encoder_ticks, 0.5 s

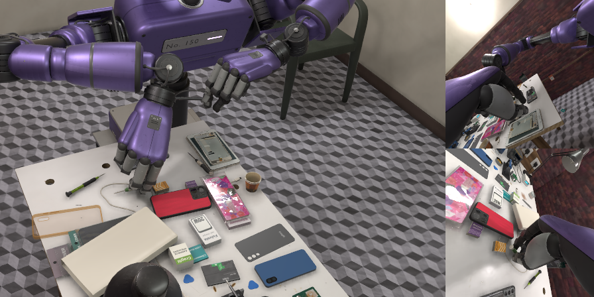R joints 142 50 -105 119 75 -107 84, 739 -436 42, -16 -27 -95, 87 -49 -1, 0, tips 27 72 217, 45 103 222, 10 89 214, -18 74 101, -38 72 91. L joints 160 29 -125 123 42 12 77, 584 -106 124, 4 -50 -87, -6 87 -50, 0, tips 29 -68 219, 37 -101 220, 11 -78 116, -17 -73 103, -38 -71 93. Torso joints 93. Camera 1810 -852 1126, -65 42 -64, 48 87 8
3669,2617,854,3404,2901,836,3006,0,27,72,217,45,103,222,10,89,214,-18,74,101,-38,72,91,3874,2380,623,3451,2524,2184,2923,0,29,-68,219,37,-101,220,11,-78,116,-17,-73,103,-38,-71,93,93

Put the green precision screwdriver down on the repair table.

3692,2597,806,3403,2906,856,3016,0,27,75,216,44,100,221,11,93,217,-18,74,100,-38,72,92,3871,2380,623,3451,2523,2182,2921,0,29,-68,219,37,-102,220,11,-78,116,-17,-74,102,-37,-71,93,94
